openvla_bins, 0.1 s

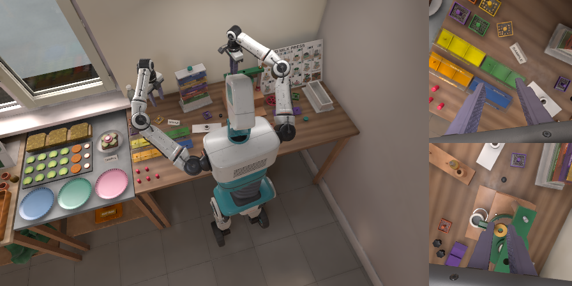R 114 -414 1508, 5 55 83, -43 -74 52, 22. L -324 -242 1468, 5 54 84, 57 -71 42, 53. Base. Camera 1391, -5 -54 -84

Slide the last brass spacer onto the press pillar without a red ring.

120 121 131 128 134 137 32 128 128 128 128 128 128 105 128 128 128
